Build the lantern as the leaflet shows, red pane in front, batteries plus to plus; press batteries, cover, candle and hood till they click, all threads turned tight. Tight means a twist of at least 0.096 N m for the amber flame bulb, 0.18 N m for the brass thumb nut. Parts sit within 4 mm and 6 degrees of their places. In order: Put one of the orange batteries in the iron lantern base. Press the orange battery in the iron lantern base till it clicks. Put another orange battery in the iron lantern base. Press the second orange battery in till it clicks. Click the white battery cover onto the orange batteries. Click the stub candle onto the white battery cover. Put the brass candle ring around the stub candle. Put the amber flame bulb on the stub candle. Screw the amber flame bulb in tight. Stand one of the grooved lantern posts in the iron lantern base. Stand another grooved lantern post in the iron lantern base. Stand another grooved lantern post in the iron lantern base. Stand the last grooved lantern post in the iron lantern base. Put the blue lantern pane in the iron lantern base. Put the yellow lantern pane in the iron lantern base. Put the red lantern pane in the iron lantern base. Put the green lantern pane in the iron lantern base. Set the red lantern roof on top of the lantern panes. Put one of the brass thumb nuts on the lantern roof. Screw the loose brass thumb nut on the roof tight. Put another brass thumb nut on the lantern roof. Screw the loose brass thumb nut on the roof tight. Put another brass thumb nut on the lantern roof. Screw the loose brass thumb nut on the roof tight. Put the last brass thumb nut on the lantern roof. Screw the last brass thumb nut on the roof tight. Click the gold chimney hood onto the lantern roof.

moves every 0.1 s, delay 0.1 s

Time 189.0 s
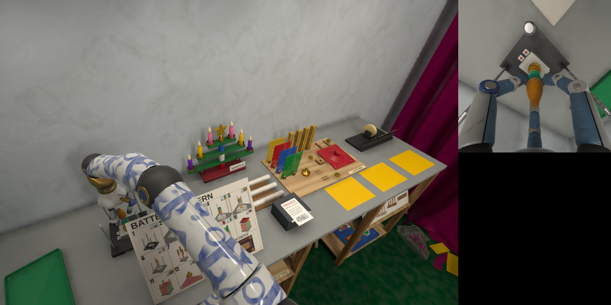C540 R399679373499600500422499437033t500475647i521512646m478512646e465592330

R500501500500473500500
R500501500500460500500
R500501500500451500500
R500501501500447500500
R501501501499446500500
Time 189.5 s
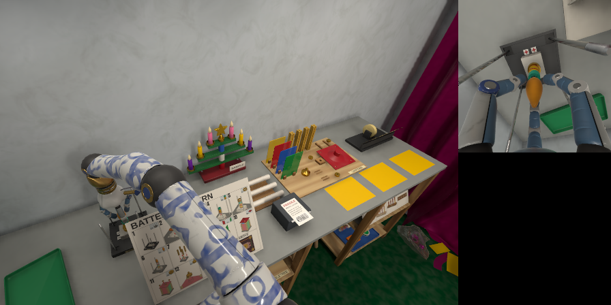C540 R399679373500600500476500403034t500475647i522512646m478512646e466593332

R501501501499446500500
R500501500500447501500
R500501500500458501500
R500501500500471500500t500503500i498499500m502499500
R500501500500485500500t500505500i496498500m504498500
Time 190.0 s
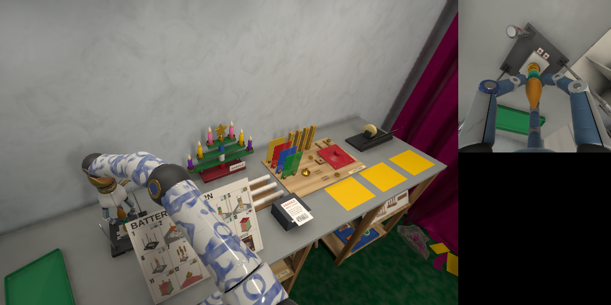C540 R400679373500600499559500420034t500475647i522512646m478512646e468595334

Rt500505500
R501501500500499500500t500505500i496498500m504498500
Rt500501500i496498500m500501500
R500501500i496498500
Rt500500499i498499500
